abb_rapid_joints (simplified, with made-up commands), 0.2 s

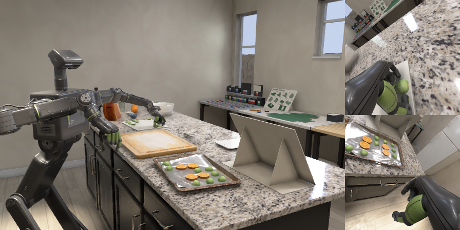R joints 101 75 -86 128 -109 77 -125, 428 -283 170, 0 0 -100, 100 0 0, 30, tips 15 15 125, 15 78 125, 7 44 74, -9 41 66, -21 39 60. L joints 101 87 -130 43 101 -35 19, 313 839 6, 1 -1 -100, -50 -86 0, 28, tips 16 -17 107, 16 -77 107, 6 -43 74, -10 -40 66, -22 -39 60. Torso joints 453. Base. Camera 975 -1395 534, -24 95 -18, 97 24 0
T_ROB_R: MoveAbsJ [100.6,75.3,-86.5,128.4,-109.1,77.3,-125.2], v10, fine, tool0;
T_ROB_R: g_MoveTo 30.3;
T_ROB_R: Set_thumb [15.5,15.5,124.9];
T_ROB_R: Set_index [15.3,77.6,125.5];
T_ROB_R: Set_middle [6.6,43.9,74.3];
T_ROB_R: Set_ring [-9.5,40.5,66.0];
T_ROB_R: Set_little [-21.0,38.7,59.9];
T_ROB_L: MoveAbsJ [100.7,87.4,-129.6,43.1,100.9,-35.0,19.1], v10, fine, tool0;
T_ROB_L: g_MoveTo 28.1;
T_ROB_L: Set_thumb [16.0,-16.9,106.6];
T_ROB_L: Set_index [16.2,-76.9,107.2];
T_ROB_L: Set_middle [6.5,-43.1,74.1];
T_ROB_L: Set_ring [-10.0,-40.2,65.7];
T_ROB_L: Set_little [-21.6,-39.2,59.6];
Set_torso [452.6];
Set_base [0.0,0.0,0.0];

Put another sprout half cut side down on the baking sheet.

T_ROB_R: MoveAbsJ [100.6,75.1,-86.5,128.4,-109.1,77.4,-125.1], v10, fine, tool0;
T_ROB_R: g_MoveTo 30.1;
T_ROB_R: Set_middle [6.5,44.1,73.7];
T_ROB_R: Set_ring [-9.5,40.6,66.0];
T_ROB_R: Set_little [-20.5,38.7,59.2];
T_ROB_L: MoveAbsJ [100.2,87.1,-129.8,42.7,101.9,-34.7,18.7], v10, fine, tool0;
T_ROB_L: g_MoveTo 28.3;
T_ROB_L: Set_thumb [16.1,-16.7,106.7];
T_ROB_L: Set_index [16.2,-76.9,107.3];
T_ROB_L: Set_middle [6.5,-43.1,73.3];
T_ROB_L: Set_ring [-10.0,-40.5,65.3];
T_ROB_L: Set_little [-20.8,-39.0,59.0];
Set_base [-0.1,0.1,0.0];
